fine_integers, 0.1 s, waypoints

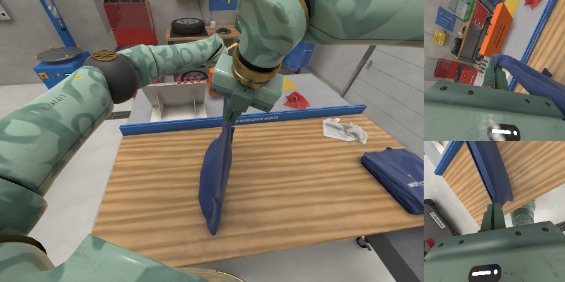R 391 72 1388, 27 24 -93, 4 -97 -24, 3. L 780 183 1348, 89 1 -46, -42 -40 -82, 4. Base. Head 17 46. Camera 93 25 1614, 67 21 -72, 30 -96 0
39118,7185,138772,-28731,-87,-3972,316,77996,18308,134846,-19134,12455,-11465,444,0,0,0,3004,7986

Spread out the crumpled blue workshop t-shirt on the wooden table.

39165,7158,138740,-28720,-103,-3949,0,78072,18265,134968,-19109,12432,-11459,229,1,26,0,3027,7989
